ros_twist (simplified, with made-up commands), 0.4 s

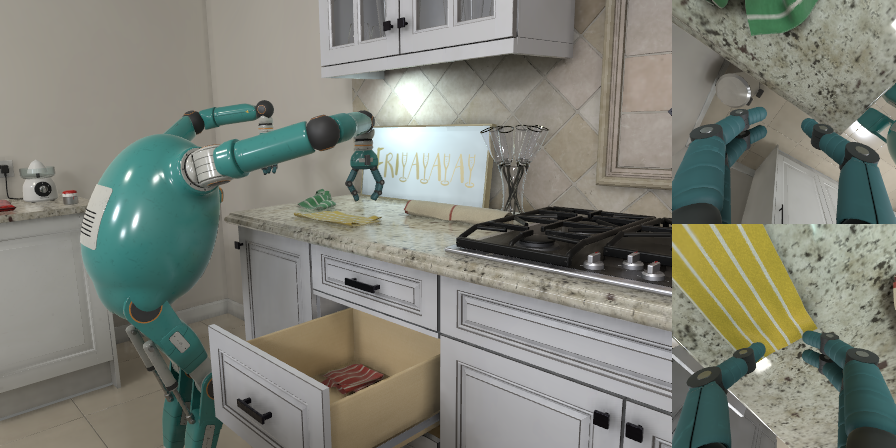R 541 -328 1000, 0 -1 -100, 92 -40 0, 40, tips 0 -29 145, 12 28 147, -12 28 146. L 503 223 1058, 0 -1 -100, -82 -58 0, 38, tips 0 28 145, 12 -27 147, -12 -27 147. Base. Camera -569 -1666 1242, 58 79 -19, 80 -60 -3

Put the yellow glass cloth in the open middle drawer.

right_twist: {linear: {x: -0.011, y: 0.027, z: 0.000}, angular: {x: 0.00, y: 0.00, z: -0.19}}
right_gripper: {position: 0.060}
right_thumb: {thumb_x: 0.000, thumb_y: -0.024, thumb_z: 0.001}
right_index: {index_x: 0.000, index_y: 0.025, index_z: -0.003}
right_middle: {middle_x: 0.000, middle_y: 0.025, middle_z: 0.000}
left_twist: {linear: {x: 0.000, y: 0.000, z: 0.000}, angular: {x: 0.00, y: 0.00, z: 0.00}}
left_gripper: {position: 0.038}
left_thumb: {thumb_x: 0.000, thumb_y: 0.000, thumb_z: 0.000}
left_index: {index_x: 0.000, index_y: 0.000, index_z: 0.000}
left_middle: {middle_x: 0.000, middle_y: 0.000, middle_z: 0.000}
cmd_vel: {linear: {x: 0.000, y: 0.000}, angular: {z: 0.000}}
